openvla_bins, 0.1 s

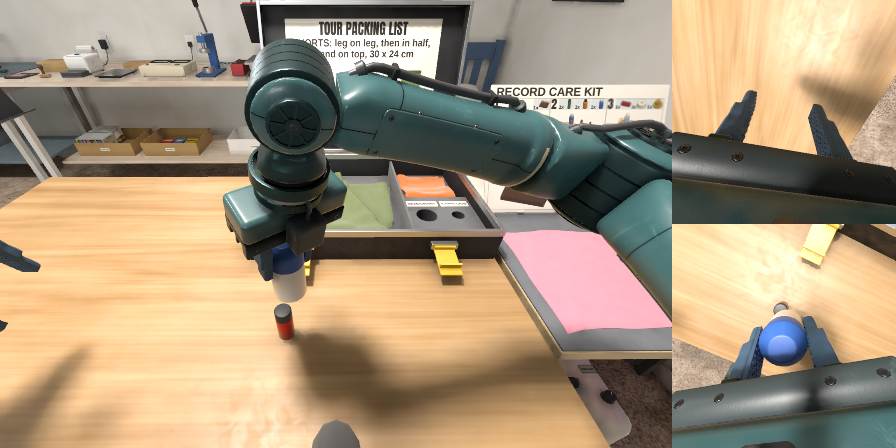R -63 45 364, -16 64 75, 80 -36 47, 43. L -381 80 338, 1 53 85, 0 85 -53, 60. Base. Head 0 38. Camera 1210, 0 -79 -62

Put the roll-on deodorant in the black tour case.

138 122 135 128 134 132 89 128 128 128 128 128 128 139 128 128 128 128 128
